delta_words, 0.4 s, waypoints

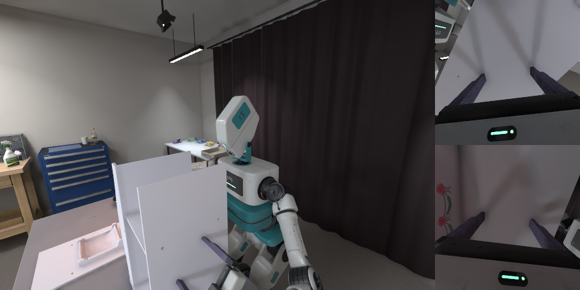R -258 477 680, 63 3 -78, 78 1 63, 128. L -90 476 474, -63 1 78, -55 70 -45, 127. Base. Camera 703, -1 22 98, 100 3 0

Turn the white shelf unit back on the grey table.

R right 18 down 5 near 15 tipnear 1 open 1 L left 9 down 9 away 18 tipleft 1 open 1 B500500500
